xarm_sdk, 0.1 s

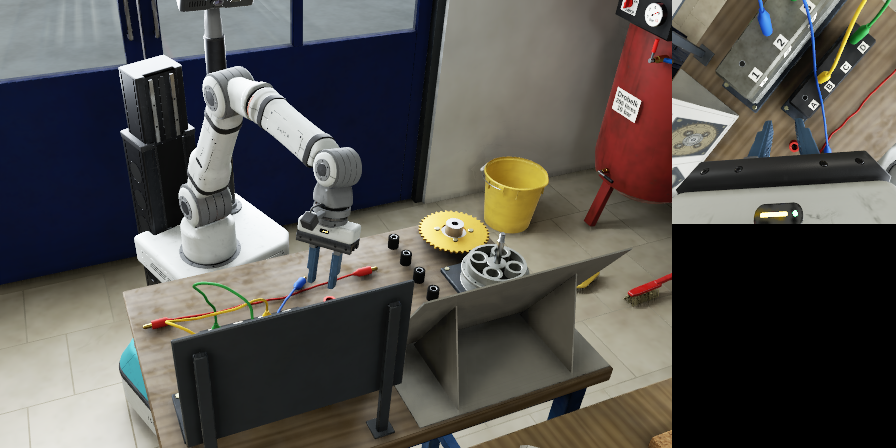R 620 -93 143, 12 -25 -96, -91 -41 -1, 31. Base. Camera 1393 -790 1030, -59 55 -59, 67 74 3
arm.set_servo_cartesian([620.2, -93.2, 142.7, -179.5, -16.2, -65.7])
arm.set_gripper_position(242)
base.move(0.0, 0.0, 0.0)

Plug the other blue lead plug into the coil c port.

arm.set_servo_cartesian([588.0, -77.6, 130.8, -179.6, -7.4, -63.6])
base.move(0.2, 0.0, 0.0)
